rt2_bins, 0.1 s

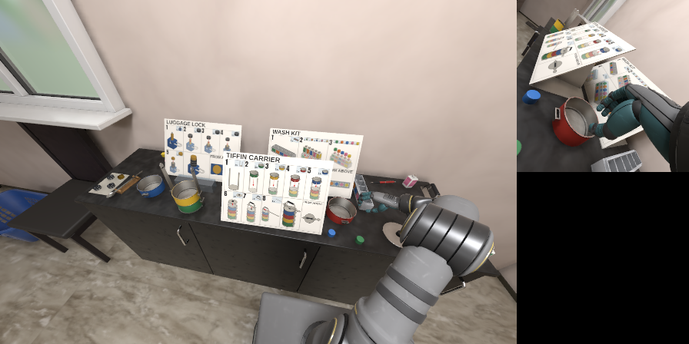R 491 -157 118, 21 30 -93, 55 75 36, 24, tips 12 21 104, 18 57 105, 3 58 105. Base. Head 10 42. Camera 22 173 655, 74 13 -66, 17 -98 0

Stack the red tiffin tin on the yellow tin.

0 129 130 121 129 129 140 179 128 128 128 128 128 128 128 128 128 128 128 128 128 128
